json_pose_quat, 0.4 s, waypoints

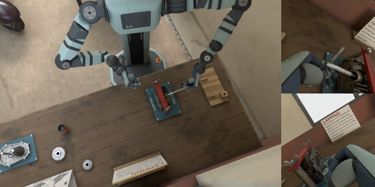R 377 -14 101, 28 94 -17, 96 -29 -1, 0, tips 17 37 67, 15 40 104, 5 37 62, -8 34 55. L 435 203 114, 18 -94 -28, -74 -32 59, 0, tips 13 -52 97, 18 -36 103, 4 -24 95, -9 -37 46. Base. Camera 834 -45 1335, -31 2 -95, 13 99 -2
{"right": {"position": [0.377, -0.014, 0.101], "rotation": [0.389, -0.616, -0.454, -0.514], "gripper": 0.000, "thumb": [0.017, 0.037, 0.067], "index": [0.015, 0.040, 0.104], "middle": [0.005, 0.037, 0.062], "ring": [-0.008, 0.034, 0.055]}, "left": {"position": [0.435, 0.203, 0.114], "rotation": [0.511, 0.751, -0.279, 0.311], "gripper": 0.000, "thumb": [0.013, -0.052, 0.097], "index": [0.018, -0.036, 0.103], "middle": [0.004, -0.024, 0.095], "ring": [-0.009, -0.037, 0.046]}, "base": [0.000, 0.000, 0.000]}

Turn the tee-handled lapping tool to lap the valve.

{"right": {"position": [0.378, -0.014, 0.101], "thumb": [0.018, 0.037, 0.068]}, "left": {"position": [0.434, 0.204, 0.124], "rotation": [0.594, 0.797, 0.092, 0.049], "thumb": [0.019, -0.071, 0.082], "index": [0.014, -0.021, 0.094], "middle": [0.003, -0.023, 0.094], "ring": [-0.009, -0.036, 0.047]}}
